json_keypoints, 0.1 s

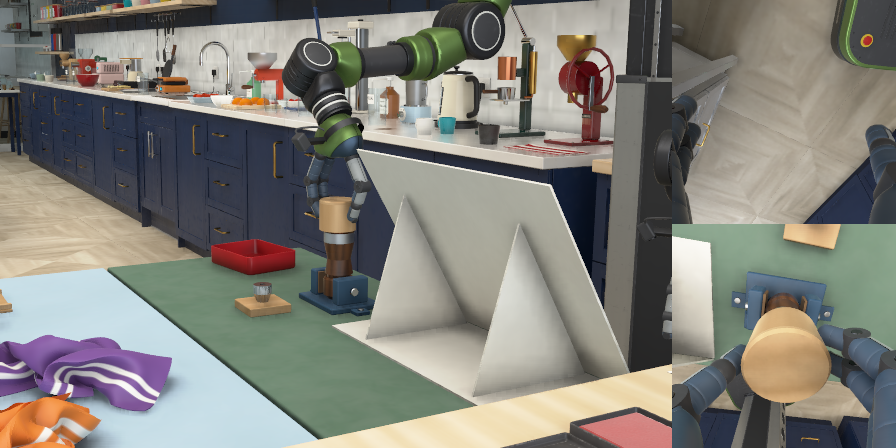R 590 -314 955, 0 0 -100, -16 -99 0, 50, tips 0 -33 145, 12 33 146, -12 34 146. L 477 221 849, 0 0 -100, -100 0 0, 126, tips 0 75 145, 12 -74 147, -12 -74 147. Base. Camera 1747 592 1204, -77 -61 -18, -62 79 0
{"right": {"points": [590.1, -314.1, 1074.8, 595.8, -279.6, 954.8, 584.3, -348.7, 954.8], "thumb": [0.0, -33.5, 144.9], "index": [11.5, 33.3, 146.4], "middle": [-11.5, 33.8, 146.3]}, "left": {"points": [477.4, 220.8, 969.1, 404.1, 220.8, 849.3, 550.2, 220.8, 849.0], "thumb": [0.0, 75.2, 145.4], "index": [11.5, -74.1, 146.5], "middle": [-11.5, -74.1, 146.5]}, "base": [0.0, 0.0, 0.000]}

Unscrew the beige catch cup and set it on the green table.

{"right": {"points": [590.7, -313.7, 1089.8, 595.1, -286.7, 969.8, 586.1, -340.8, 969.9], "thumb": [0.0, -11.6, 139.0], "index": [11.5, 14.8, 142.4], "middle": [-11.5, 15.3, 142.3]}, "left": {"points": [477.2, 220.7, 969.2, 404.1, 220.8, 849.2, 550.2, 220.8, 849.2]}}
